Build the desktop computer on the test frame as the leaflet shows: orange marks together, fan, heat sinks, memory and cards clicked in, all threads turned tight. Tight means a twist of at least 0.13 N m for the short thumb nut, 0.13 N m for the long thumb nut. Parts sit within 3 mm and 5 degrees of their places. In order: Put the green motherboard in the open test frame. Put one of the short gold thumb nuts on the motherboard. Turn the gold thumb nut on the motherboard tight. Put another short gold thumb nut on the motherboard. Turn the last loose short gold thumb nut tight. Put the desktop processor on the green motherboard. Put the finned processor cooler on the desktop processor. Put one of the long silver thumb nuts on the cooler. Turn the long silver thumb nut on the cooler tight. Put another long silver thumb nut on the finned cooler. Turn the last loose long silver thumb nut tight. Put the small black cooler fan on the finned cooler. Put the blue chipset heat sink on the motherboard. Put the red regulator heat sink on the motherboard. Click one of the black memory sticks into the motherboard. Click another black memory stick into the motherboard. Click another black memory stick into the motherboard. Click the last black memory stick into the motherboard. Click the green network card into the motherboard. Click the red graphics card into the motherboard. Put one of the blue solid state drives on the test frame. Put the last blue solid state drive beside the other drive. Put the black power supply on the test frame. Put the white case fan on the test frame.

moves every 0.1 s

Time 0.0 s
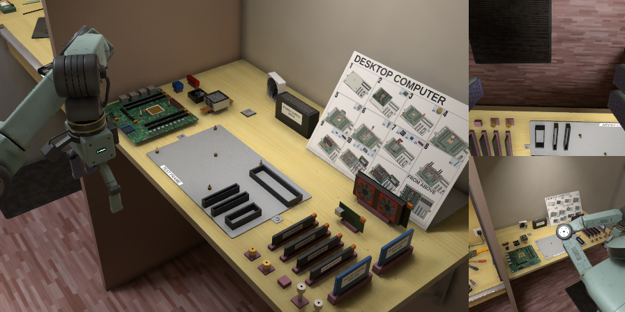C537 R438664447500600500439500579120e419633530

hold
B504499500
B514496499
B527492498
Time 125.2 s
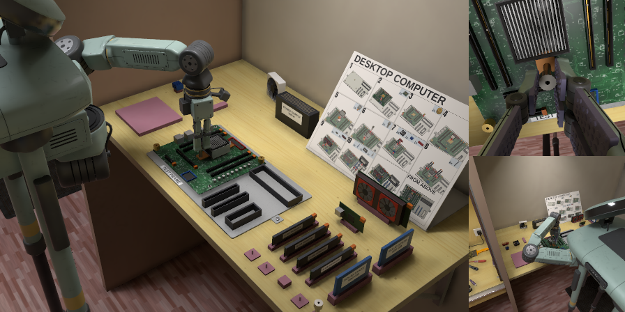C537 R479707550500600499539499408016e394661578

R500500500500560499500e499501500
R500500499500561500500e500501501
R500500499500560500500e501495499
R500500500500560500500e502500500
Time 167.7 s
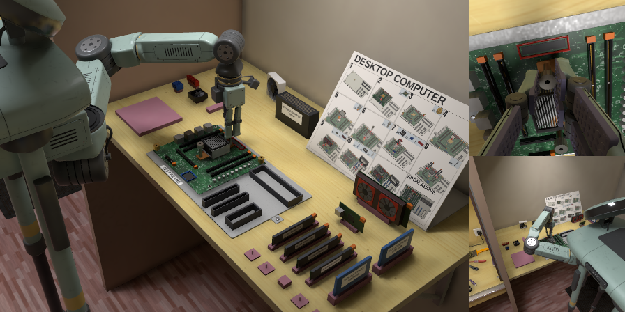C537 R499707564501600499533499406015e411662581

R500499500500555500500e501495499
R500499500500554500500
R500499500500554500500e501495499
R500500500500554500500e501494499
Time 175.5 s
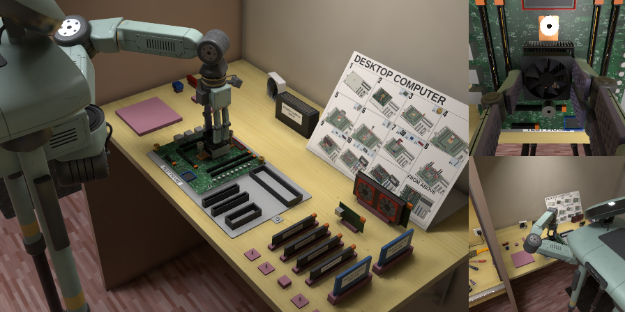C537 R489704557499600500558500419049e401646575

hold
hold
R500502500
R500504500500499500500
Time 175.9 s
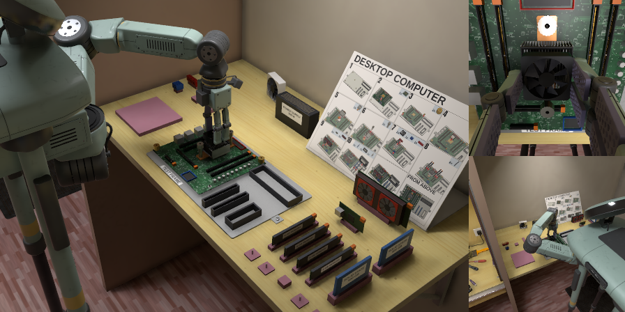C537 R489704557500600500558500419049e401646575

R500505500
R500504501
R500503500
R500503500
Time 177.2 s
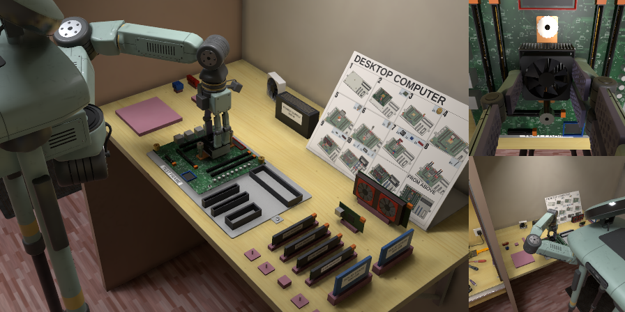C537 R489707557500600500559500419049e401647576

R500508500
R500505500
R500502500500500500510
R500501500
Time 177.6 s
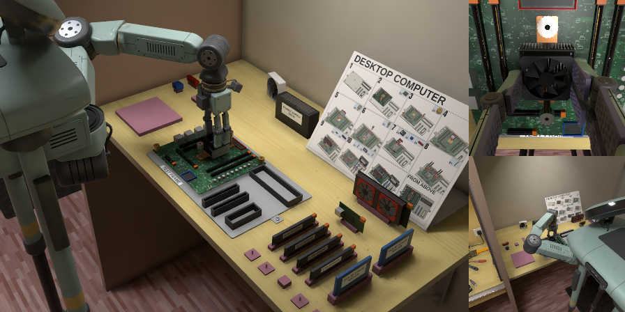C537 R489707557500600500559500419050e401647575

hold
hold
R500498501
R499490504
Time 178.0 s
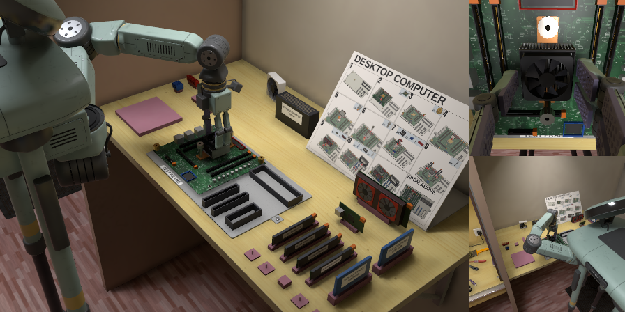C537 R489706557500600500559500419059e401647575

R496481510500500500484
R490482527
R483488545
R479496556
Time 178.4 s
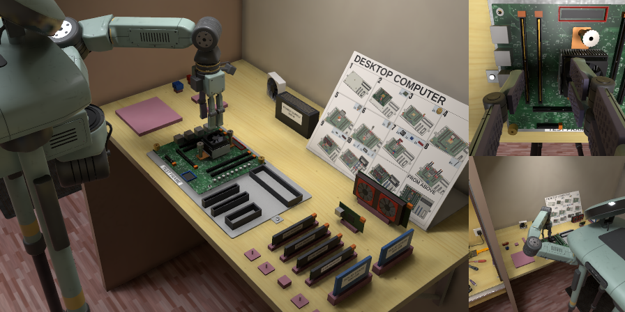C537 R484700571500600500559500419043e395646574

R479500558
R478502561500500500500
R478502561
R478503561
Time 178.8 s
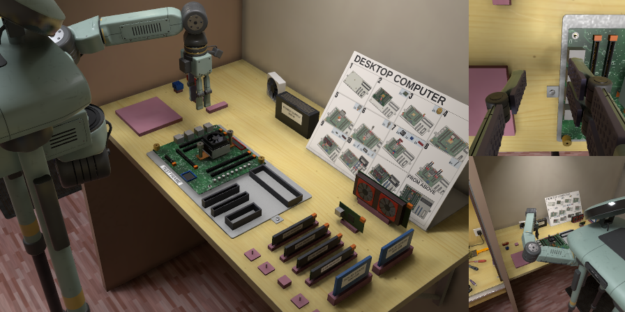C537 R475700597500600499559499419043e389651574

R479502559
R478502559
R479502559
R479503560
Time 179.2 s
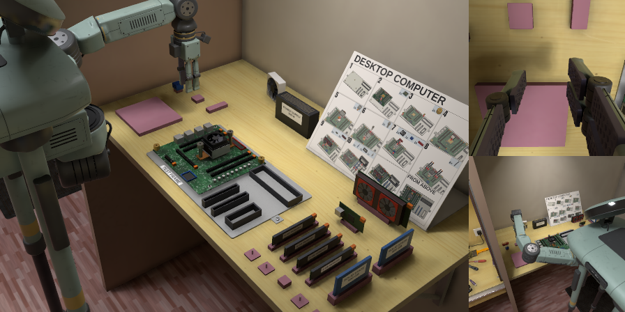C537 R465701623500600499559499419043e390654575

R479503560
R480505558
R481509555
R487517538
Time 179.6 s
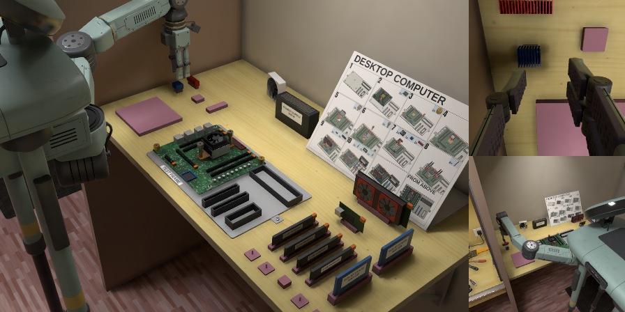C537 R457704647500600498559498419043e399658578

R494520521
R499514509
hold
hold
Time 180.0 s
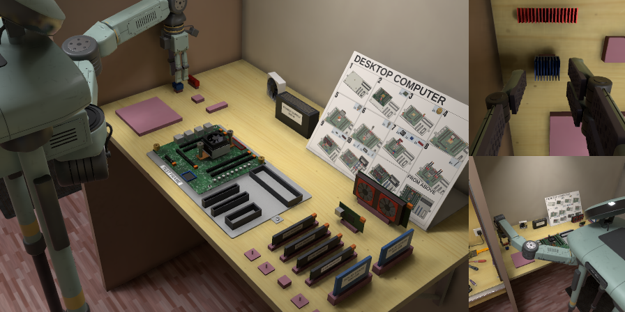C537 R456709650500600499559499419043e401661580

hold
R500508499
R499516499
R499518500
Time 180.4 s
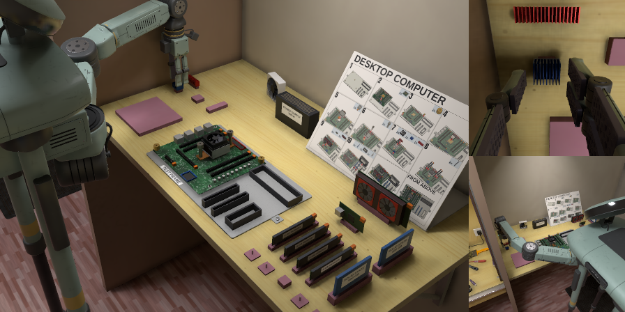C537 R455713650500600500559500419043e400662580

R500515500501500500476
R500509500
R500504500500500500500
hold
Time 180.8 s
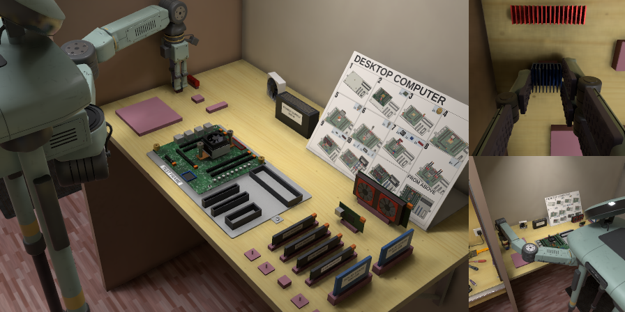C537 R455717650500600500559500419030e399664580

hold
hold
hold
hold
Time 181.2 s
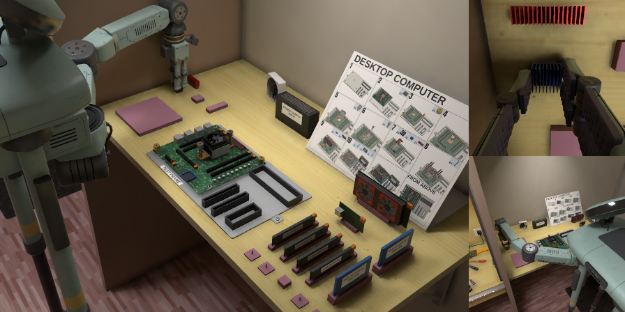C537 R456717650500600500559500419029e399664580

hold
R498490489
R497481475
R494480457
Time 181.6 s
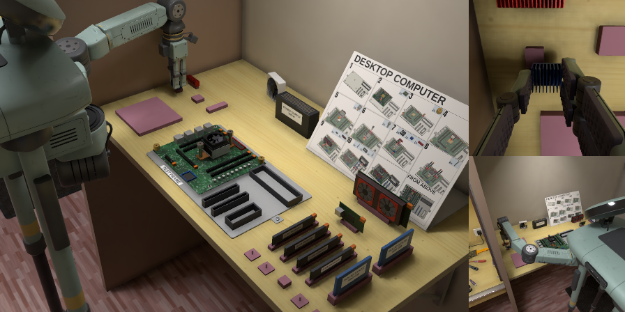C537 R455712643500600501559501419029e394662578

R493488443
R494494436e458496482
R497496434
R499497433
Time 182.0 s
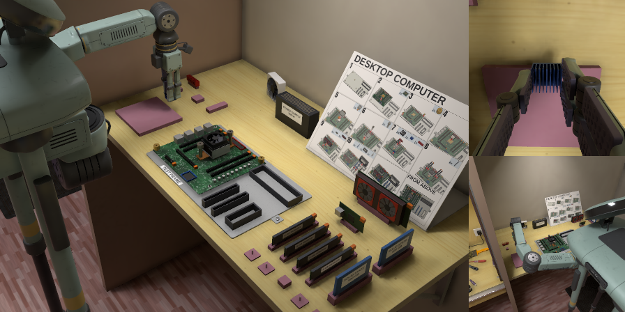C537 R453709615500600502559501419029e377659571

R501497432
R504497433
R507497433
R510497434
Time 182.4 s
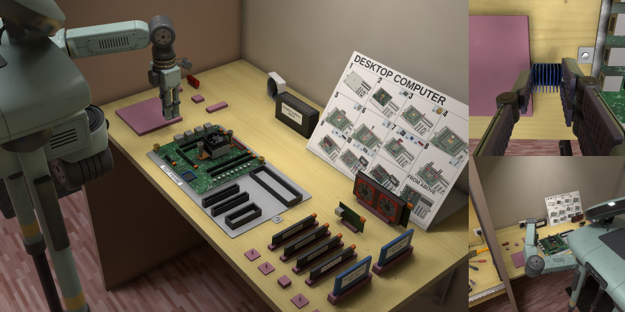C537 R455708587500600501559501419029e368655565

R512497433
R515496435
R517496435
R519497437
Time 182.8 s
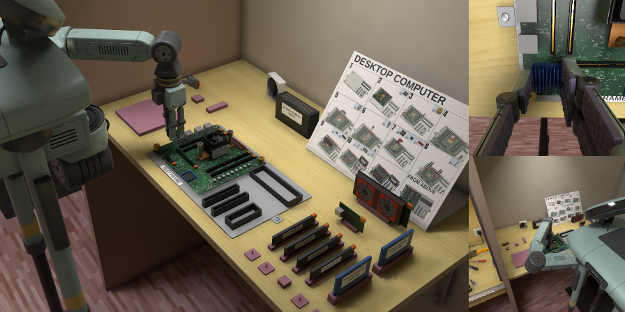C537 R461706559499600501559501419029e370649564

R522499437e530495516
R524502438e541500522
R524508444e547505524
R518516459e541513522
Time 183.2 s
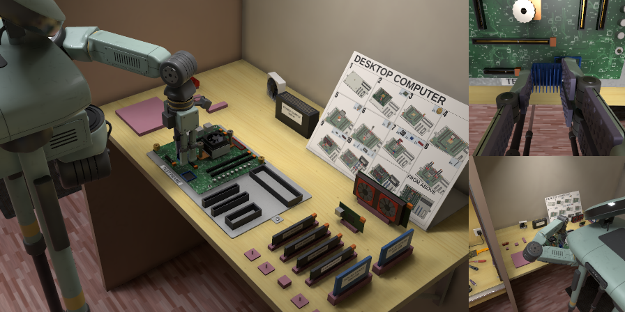C537 R469707536499600501559501419029e386647571

R511522478e526515515
R505515491
hold
R500500499
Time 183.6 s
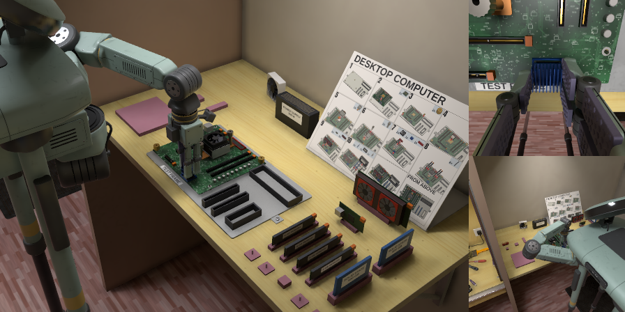C537 R472713530500600500559500419029e394651575

hold
hold
R500502500
R500504500
R500504499
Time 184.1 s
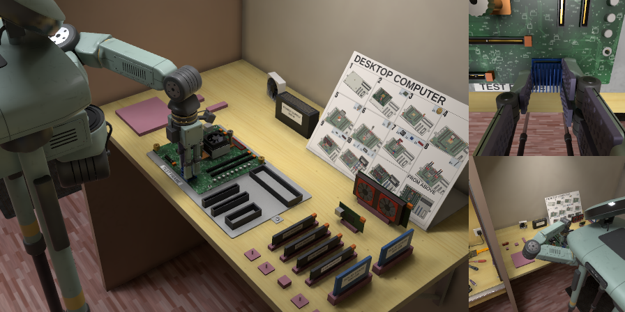C537 R472714530500600500559500419029e394652575

R500503499
R500503500
hold
R500504500
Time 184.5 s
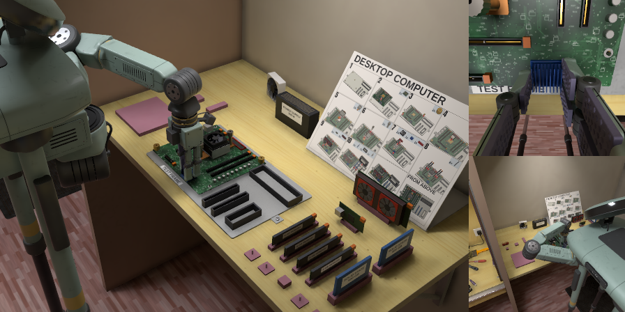C537 R472715530500600500559500419029e394652575

R500506500
R500507500
R500510500
R500512500
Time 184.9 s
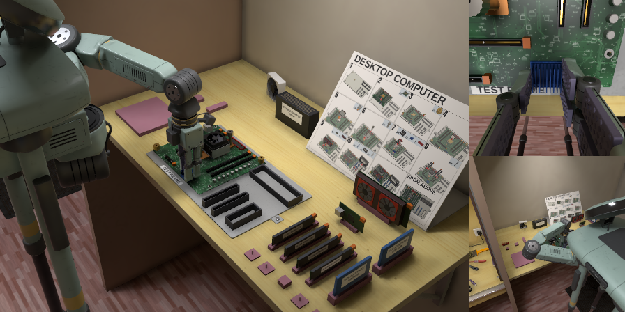C537 R472716530500600501559500419029e394652576

R500513500
hold
hold
R500511500
R500508500
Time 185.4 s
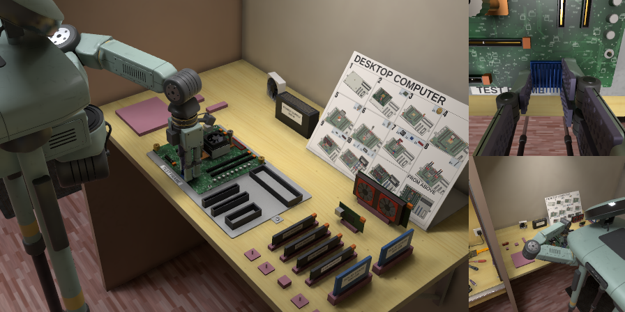C537 R472716530500600501559500419029e394652576

R500505500
R500502500500500500510
hold
R500501500
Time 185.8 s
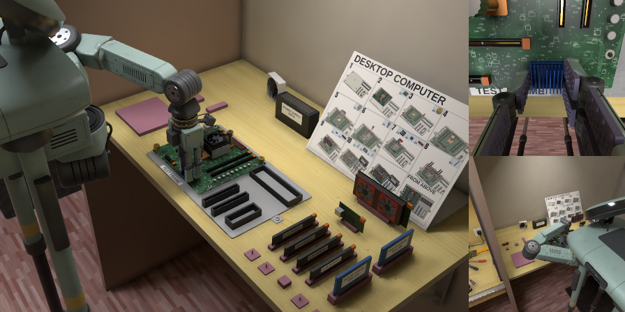C537 R472717530500600500559500419038e394652575

hold
R500497500
R500488501
R500476505500500500532
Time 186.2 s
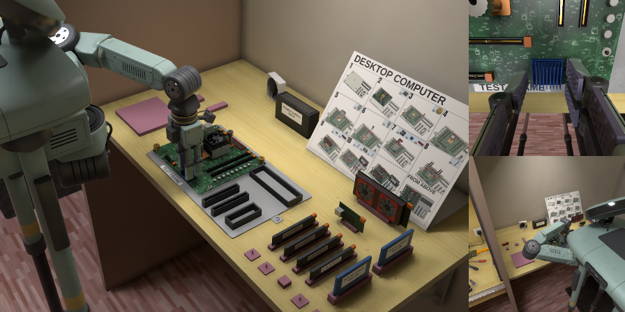C537 R472713531500600501559500419039e393651575

R499467521
R498466539
R498473554
R498483563
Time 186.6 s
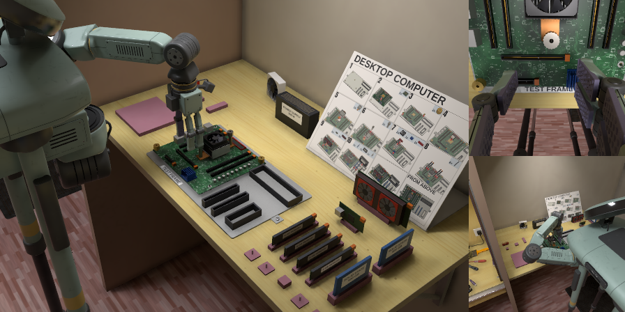C537 R471701545500600500559500419060e386651572

R498493565
R498498567
R497502567
R497504567e499496498
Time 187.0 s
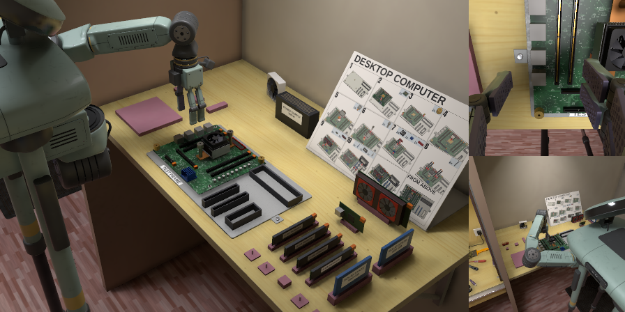C537 R470699577500600499559499419071e382656573

R498504568e504494500
R498503567e509500504
R497504569e515506508
R497504567
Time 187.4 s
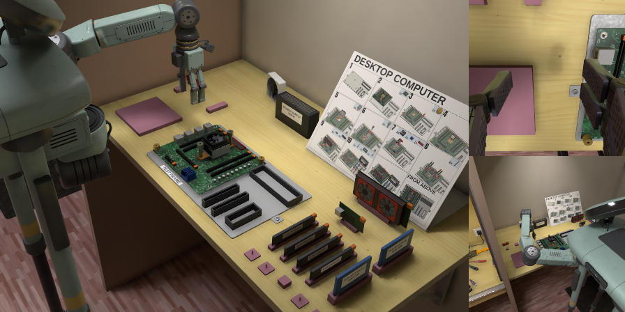C537 R469700606500600499559499419071e386656574

R498504569501500500500
R498504569
R498504567
R498504566
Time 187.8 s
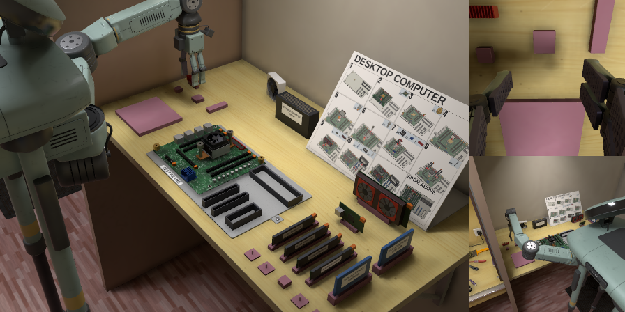C537 R469701635500600498559498419071e398658578

R498505560
R499507552
R499510544
R500518532
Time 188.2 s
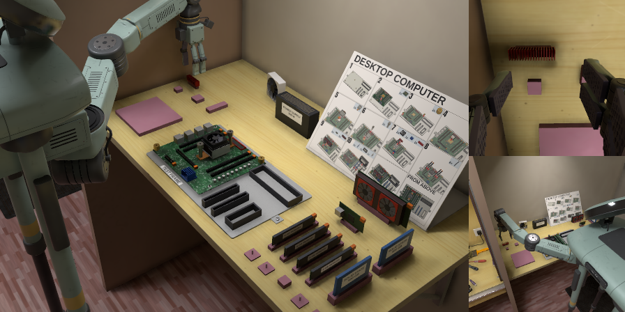C537 R468705655501600498559498419071e419660581

R500521521
R500513510
hold
hold
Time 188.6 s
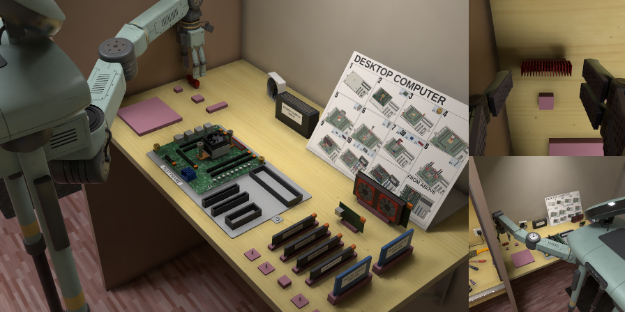C537 R468709659500600499559499419071e425663581

R500508500
R500516500
R500518500
R500514500500500500478
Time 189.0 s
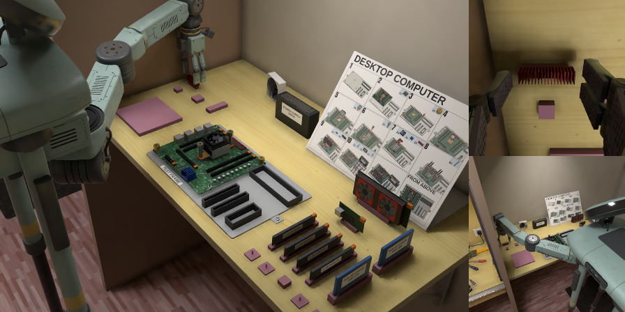C537 R468715659500600500559500419071e423666582

R500509500
hold
R500501500
hold
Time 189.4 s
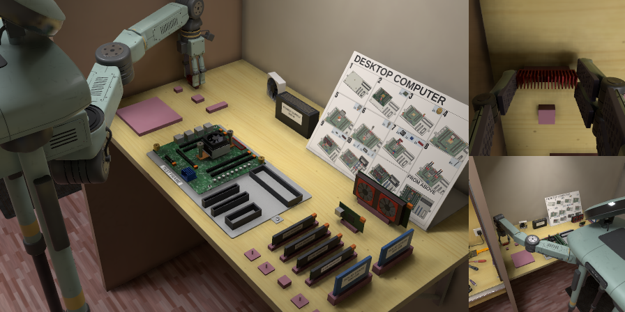C537 R468717659500600500559500419059e422667582

hold
hold
hold
R508490494
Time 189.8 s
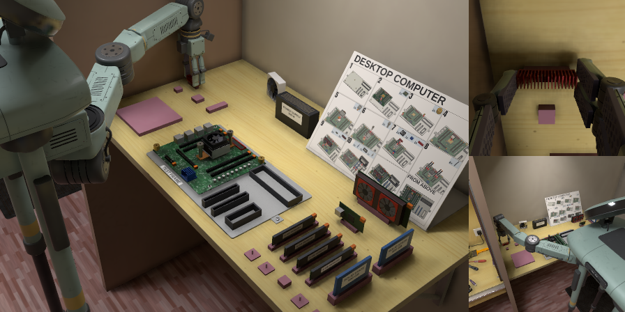C537 R468717658500600500559500419059e422667582

R519481486
R533481474
R543489465
R545494458
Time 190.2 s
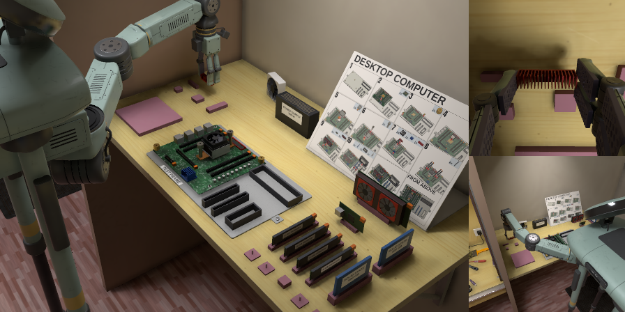C537 R483710646500600500559501419059e422663581

R544497452
R540498449
R536498446
R529497443
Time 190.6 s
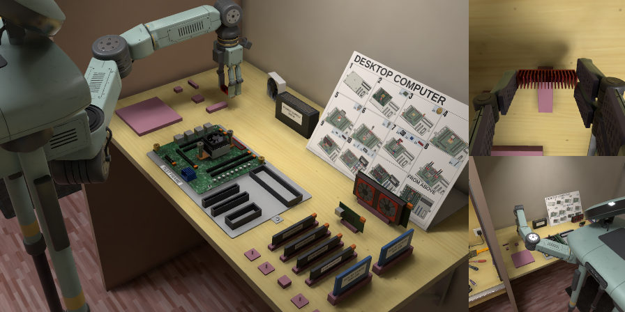C537 R499709624500600501559501419059e421661581

R525497440
R518497440
R513498438
R507497437
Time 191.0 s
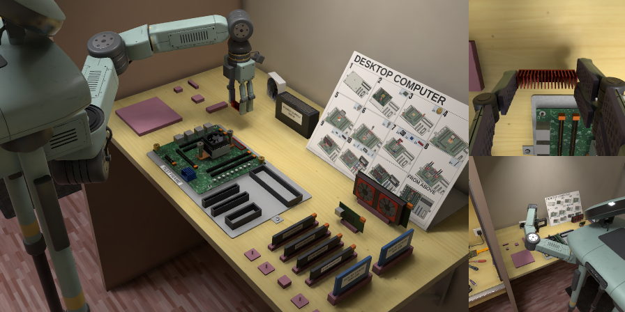C537 R506708597500600501558501419059e419659580

R503498435e495499500
R497501437
R494506441
R494513459
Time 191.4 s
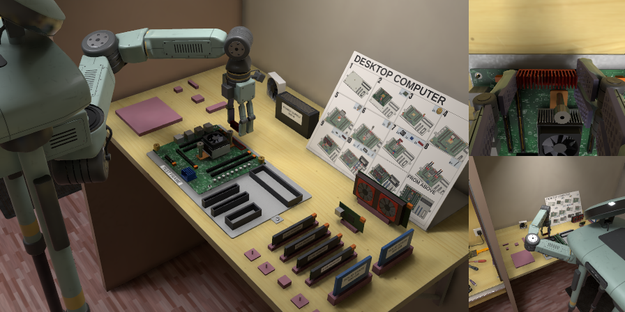C537 R505709571500600501558501419059e416658580

R496518478
R499514492
hold
R500500500
hold
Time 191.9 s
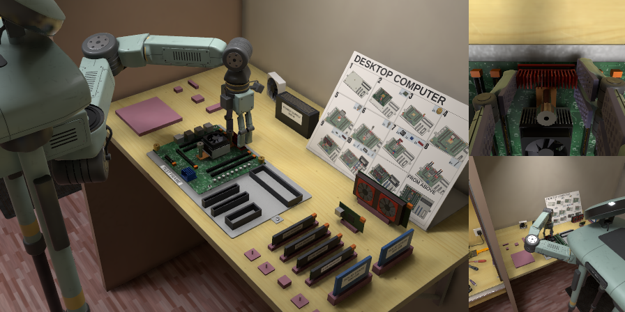C537 R504714568500600500559500419059e415660581

hold
R500502500
R500504500
R500504500
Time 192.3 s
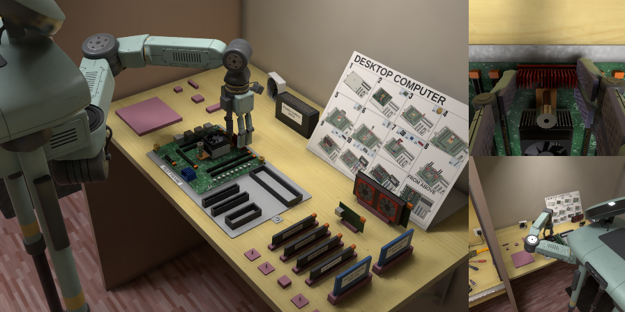C537 R504715568500600500559500419059e415660581

R500503500
R500502500
R500502500
R500504500
